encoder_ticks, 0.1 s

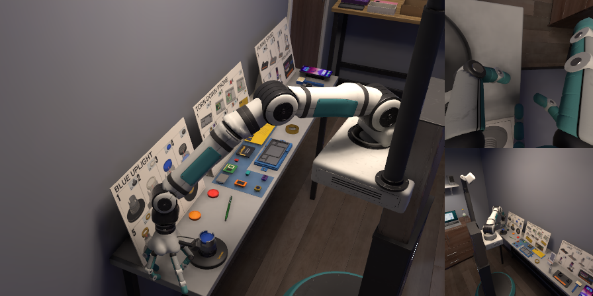R joints -53 70 62 18 44 -5, 436 591 29, -11 21 -97, 70 71 7, 56, tips 0 -36 137, 113 -36 129, 21 29 137, -21 29 137, -115 -37 127. Torso joints 812. Base. Camera -221 1293 1166, 44 -68 -58, -84 -54 0
1444,2839,2756,2253,2546,1988,56,0,-36,137,113,-36,129,21,29,137,-21,29,137,-115,-37,127,812,0,0,2048

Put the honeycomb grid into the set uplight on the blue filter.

1429,2854,2728,2252,2555,2006,55,0,-35,137,112,-36,130,22,29,137,-21,29,137,-113,-37,129,812,0,0,2048
